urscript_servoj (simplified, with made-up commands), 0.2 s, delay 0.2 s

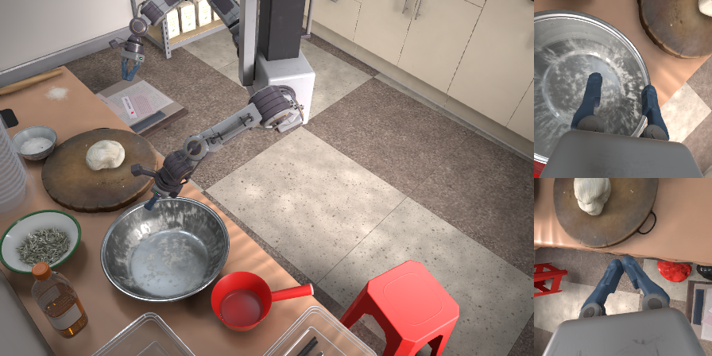R joints 148 33 14 100 2 -30 122, 485 -206 900, 39 48 -78, 73 -68 -6, 0. L joints 155 36 -5 94 7 -38 116, 465 363 889, 40 -26 -88, -54 -84 1, 56. Torso joints 319. Base. Camera 463 1240 1897, -24 -63 -74, -96 29 6
right: servoj([2.5830, 0.5771, 0.2526, 1.7499, 0.0392, -0.5241, 2.1241])
right: rq_move(255)
left: servoj([2.7135, 0.6332, -0.0891, 1.6427, 0.1203, -0.6572, 2.0241])
left: rq_move(57)
set_torso([0.319])
set_base([0.000, 0.000, 0.0000])

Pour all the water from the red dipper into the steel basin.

right: servoj([2.5953, 0.5863, 0.2398, 1.7527, 0.0433, -0.5368, 2.1152])
left: servoj([2.7264, 0.6210, -0.1348, 1.6428, 0.0912, -0.6679, 2.0260])
set_base([0.000, 0.000, 0.0002])
